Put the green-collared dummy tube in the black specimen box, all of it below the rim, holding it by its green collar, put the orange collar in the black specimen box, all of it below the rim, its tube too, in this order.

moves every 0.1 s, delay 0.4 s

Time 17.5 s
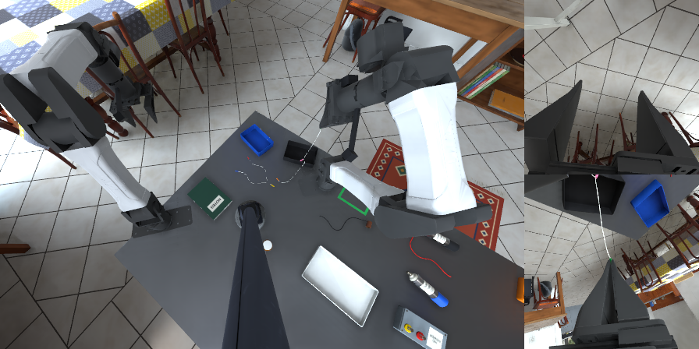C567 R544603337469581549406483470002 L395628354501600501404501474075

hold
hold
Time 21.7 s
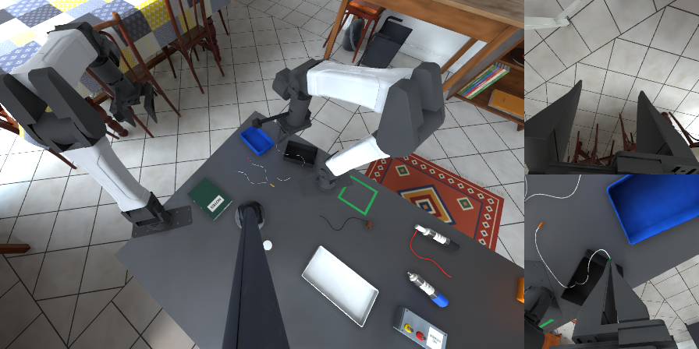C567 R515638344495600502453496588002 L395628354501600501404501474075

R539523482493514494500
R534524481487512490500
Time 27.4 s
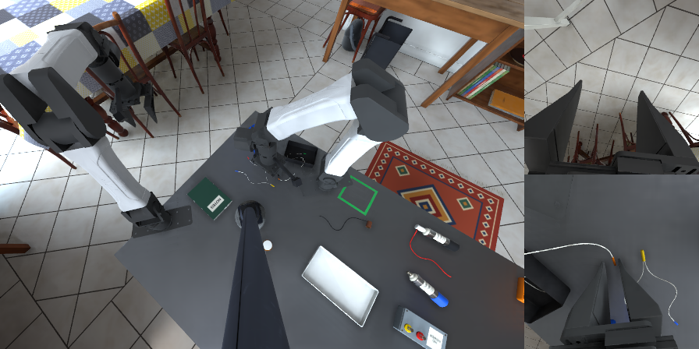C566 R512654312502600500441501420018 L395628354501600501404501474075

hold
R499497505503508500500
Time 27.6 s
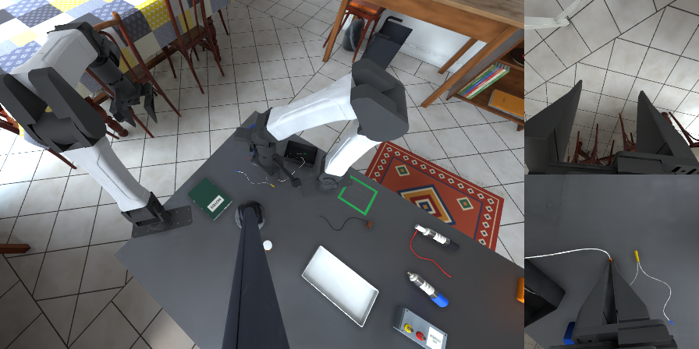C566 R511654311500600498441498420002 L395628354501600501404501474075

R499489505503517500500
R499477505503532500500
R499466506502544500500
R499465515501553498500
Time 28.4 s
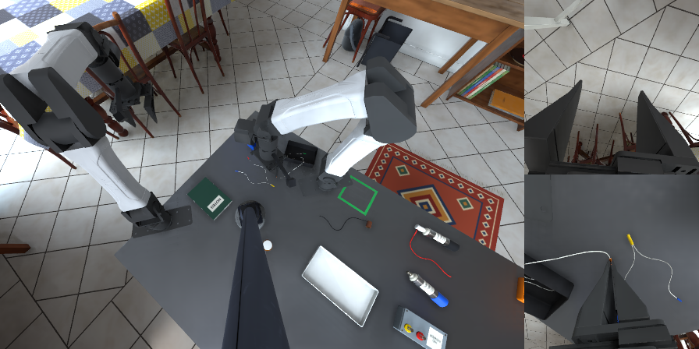C567 R509649313497600500426497433002 L395628354501600501404501474075

R493494554499561497500
R495497552499561498500
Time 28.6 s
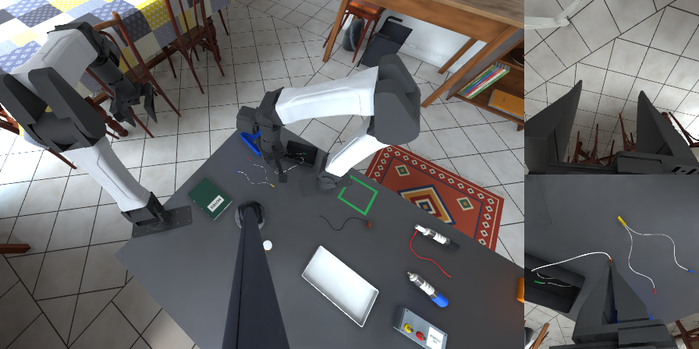C567 R508643318497600500408497461002 L395628354501600501404501474075

R500500550499561499500
R512502546499560499500
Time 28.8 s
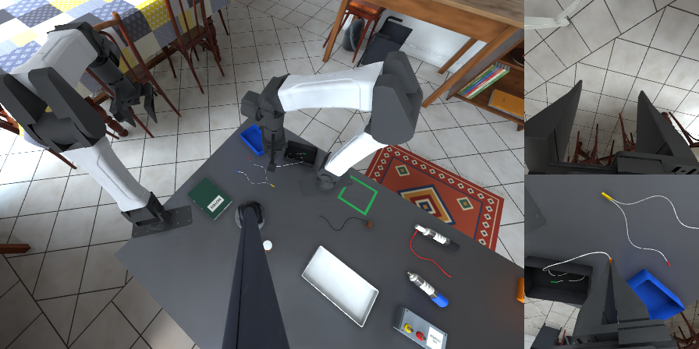C567 R508640325498600500400498491002 L395628354501600501404501474075

R524503539499559499500
R535503523500555499500
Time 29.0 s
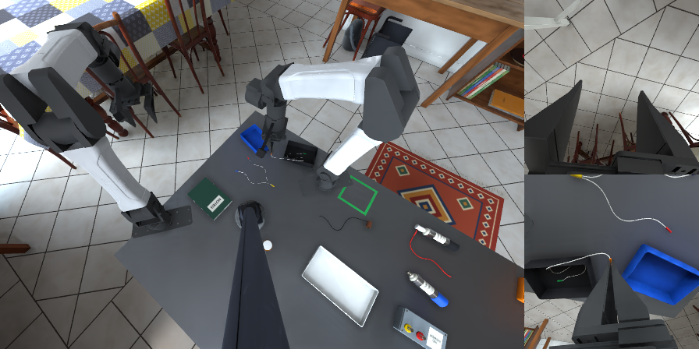C567 R507639334499600500402499519002 L395628354501600501404501474075

R543503506500551500500
R547504492500547499500
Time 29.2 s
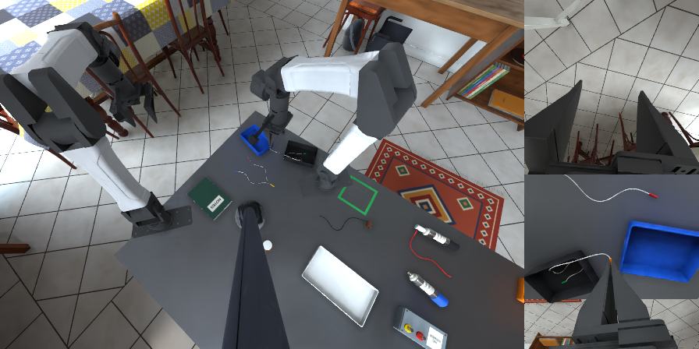C567 R507639341499600500411499546002 L395628354501600501404501474075

R549508485498543498500
R547514482495538495500
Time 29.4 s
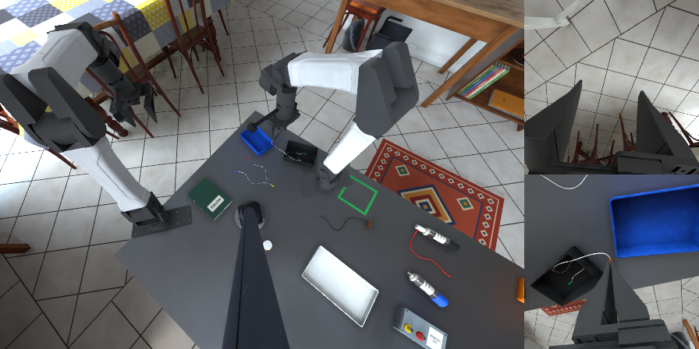C567 R509639346500600500423500564002 L395628354501600501404501474075

R545519481492533493500
R540521479488524490500
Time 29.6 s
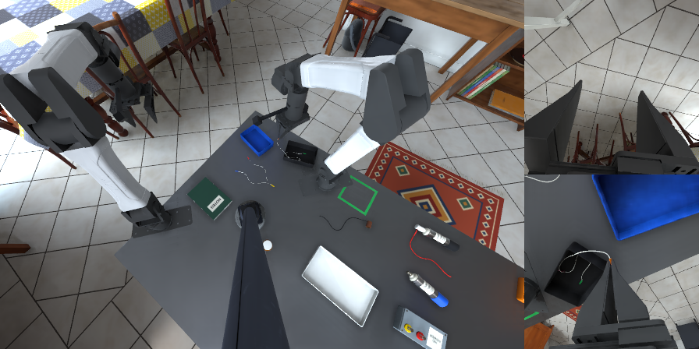C567 R517640348500600500446499584002 L395628354501600501404501474075

R537521477484515488500
R532518476482505489500
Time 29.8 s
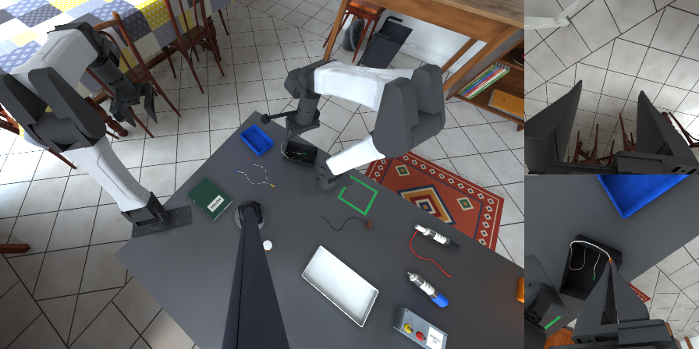C567 R525641346500600500465500594002 L395628354501600501404501474075

R528516475481496491500
R523512477483488495500
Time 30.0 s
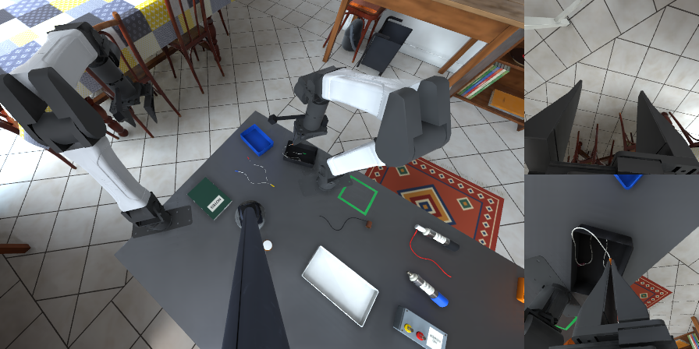C567 R532644343503600495481505598002 L395628354501600501404501474075

R518508480486483498500
R512504486490484500500
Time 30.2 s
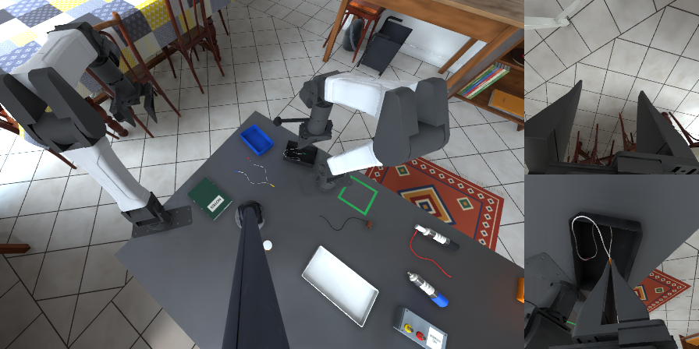C567 R536646341506599490488511599002 L395628354501600501404501474075

R508501491494488501500
hold
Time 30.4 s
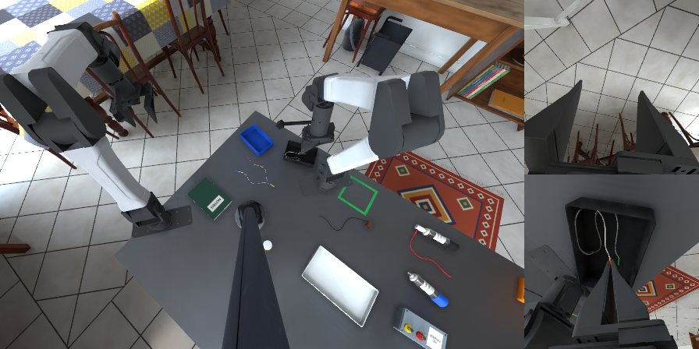C567 R541650337511597478491523597002 L395628354501600501404501474075

hold
hold
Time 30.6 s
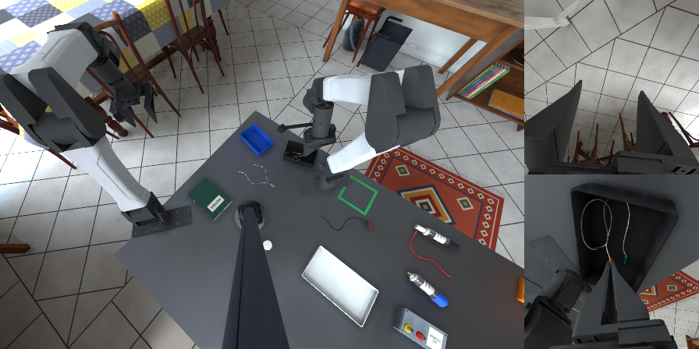C567 R542651335513595473487529595002 L395628354501600501404501474075

hold
hold
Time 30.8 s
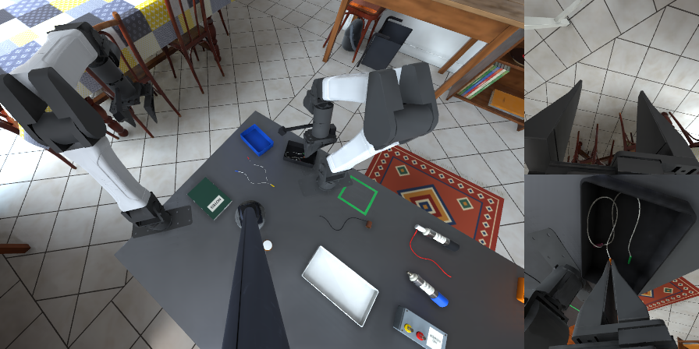C567 R544651334515594470480532592002 L395628354501600501404501474075

hold
hold
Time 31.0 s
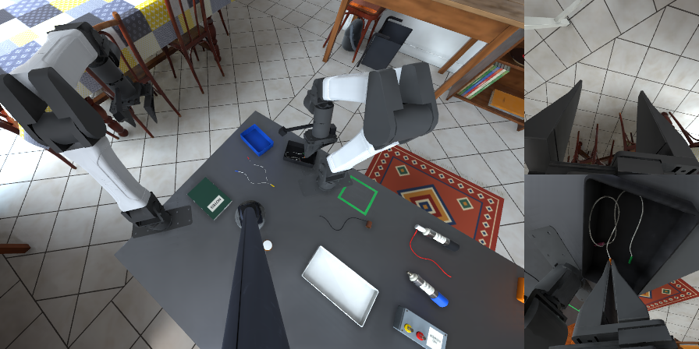C567 R544651334515594470478533592002 L395628354501600501404501474075

hold
hold
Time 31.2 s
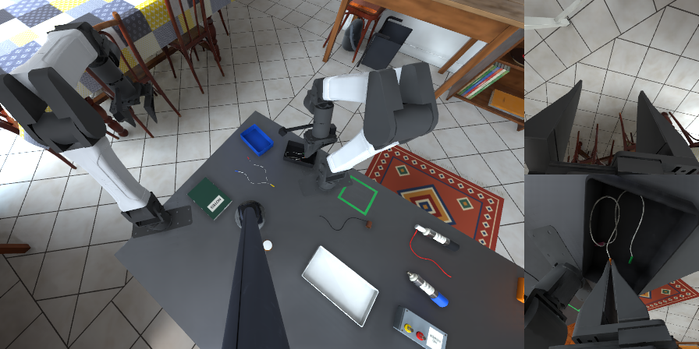C567 R544651334515594470478533592002 L395628354501600501404501474075

hold
hold
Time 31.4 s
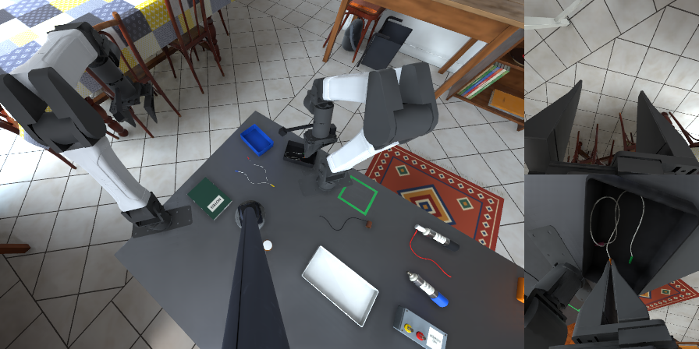C567 R544651334515594470477533592002 L395628354501600501404501474075

hold
hold
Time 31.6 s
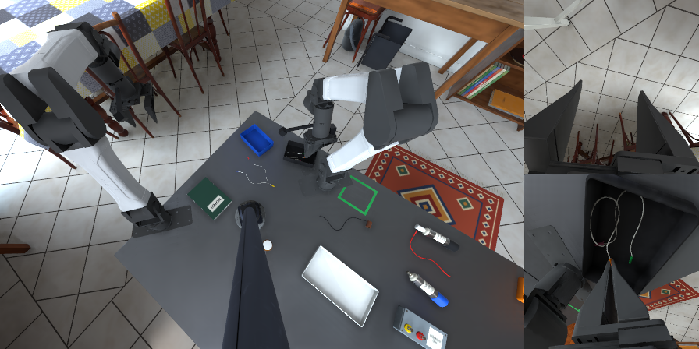C567 R544651334515594470477533592002 L395628354501600501404501474075

hold
hold
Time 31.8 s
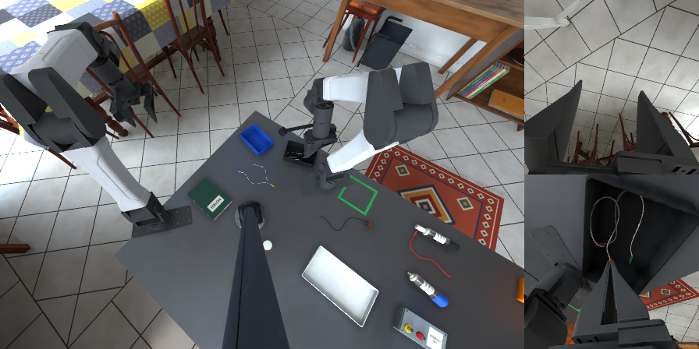C567 R544651334515594470477533592002 L395628354501600501404501474075

R501503499501501496500
R501505500503502494510
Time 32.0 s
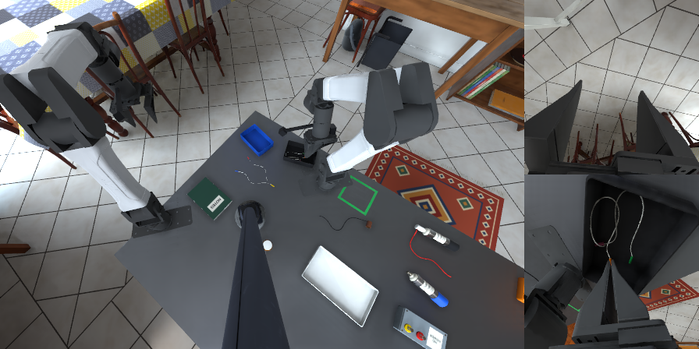C567 R544651334515594470477533592002 L395628354501600501404501474075

R501506501503502494508
R501504503503503495500
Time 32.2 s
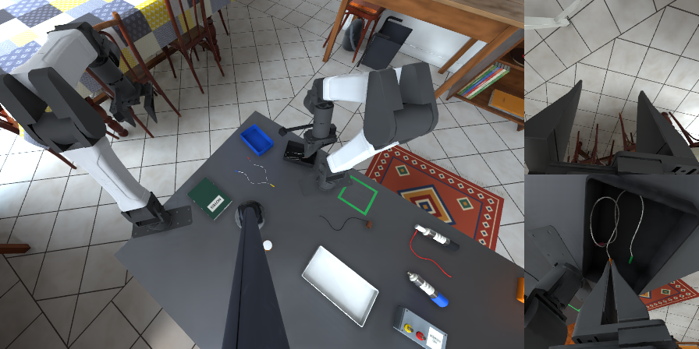C567 R544651334515594470477533592002 L395628354501600501404501474075

hold
R501500504
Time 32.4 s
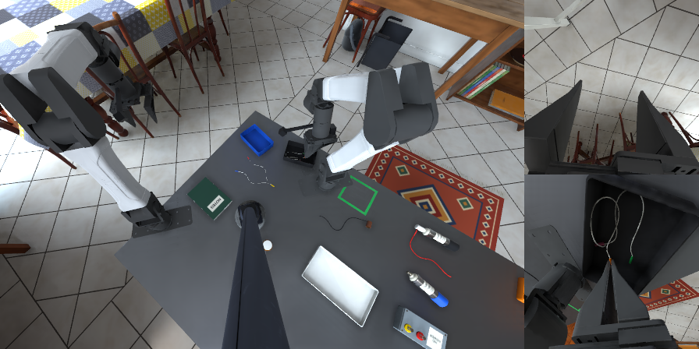C567 R544651333515594470477533592002 L395628354501600501404501474075

R501490504503501499500
R500478506504500501521
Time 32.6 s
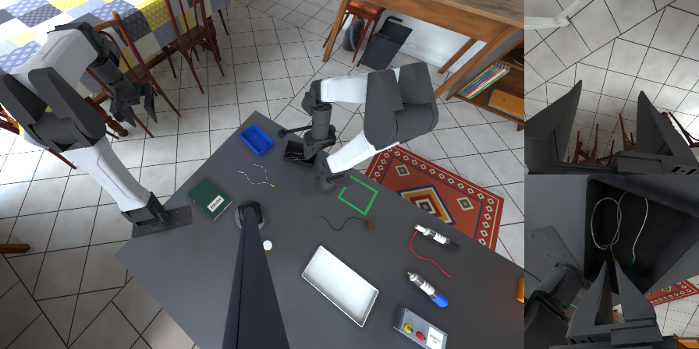C567 R544652333518594471478533592009 L395628354501600501404501474075

R499461511508500504500
R499450515510499507500
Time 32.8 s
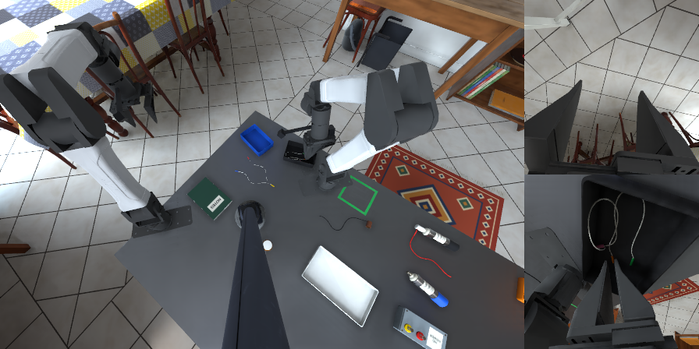C567 R544652333519594471480532592009 L395628354501600501404501474075

R498447521513497510500
R497450526514496512500
